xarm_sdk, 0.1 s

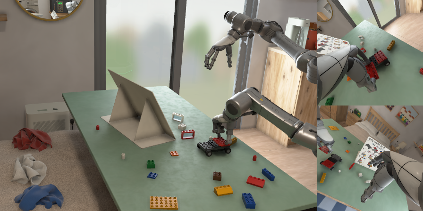R 495 -437 337, 0 -1 -100, 100 0 0, 104, tips 9 -10 133, 25 112 135, 7 113 135, -11 113 131. L 627 -144 93, -5 -2 -100, 2 100 -2, 33, tips 14 -17 126, 16 -84 127, 7 -48 68, -11 -47 60. Base. Camera 1449 1041 749, -37 -86 -34, -92 38 6
right.set_servo_cartesian([494.8, -436.6, 337.1, -179.9, 0.4, 89.9])
right.set_gripper_position(850)
right.move_thumb(8.8, -10.0, 133.1)
right.move_index(24.9, 112.2, 134.9)
right.move_middle(6.5, 112.7, 135.3)
right.move_ring(-11.4, 113.1, 131.3)
left.set_servo_cartesian([626.7, -144.2, 92.9, -178.9, -2.9, 178.6])
left.set_gripper_position(274)
left.move_thumb(13.7, -16.6, 126.2)
left.move_index(16.5, -84.1, 127.2)
left.move_middle(7.0, -48.5, 67.7)
left.move_ring(-10.9, -47.0, 60.4)
base.move(0.0, 0.0, 0.0)

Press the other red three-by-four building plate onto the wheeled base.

right.set_servo_cartesian([495.6, -445.8, 333.0, -179.8, -0.2, 90.0])
left.set_servo_cartesian([627.1, -151.6, 91.9, -179.5, -3.0, 178.6])
left.set_gripper_position(148)
left.move_thumb(15.7, -35.6, 122.2)
left.move_index(18.6, -66.1, 122.2)
left.move_middle(7.0, -48.1, 67.6)
left.move_ring(-10.9, -47.1, 60.4)
base.move(4.9, -32.0, -0.3)
